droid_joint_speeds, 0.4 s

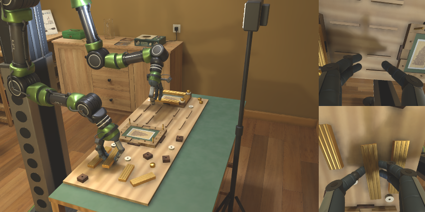R joints 12 -17 109 8 -52 167, 418 -280 862, 0 0 -100, -100 4 0, 25, tips 0 -21 145, 12 21 146, -12 21 146. L joints -1 5 100 41 -104 96, 486 142 939, 0 0 -100, -10 -100 0, 42, tips 0 30 145, 12 -30 146, -12 -29 146. Torso joints 741. Camera 888 -1212 1572, -25 87 -43, 96 27 -1

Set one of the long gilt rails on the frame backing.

[-0.23, 0.20, 0.01, 0.70, -0.55, -1.16, 0.92, 0.000, 0.000, 0.000, 0.000, 0.000, 0.000, 0.000, 0.000, 0.000, 0.00, 0.00, 0.00, 0.00, 0.00, 0.00, 0.66, 0.000, 0.000, 0.000, 0.000, 0.000, 0.000, 0.000, 0.000, 0.000, 0.000]
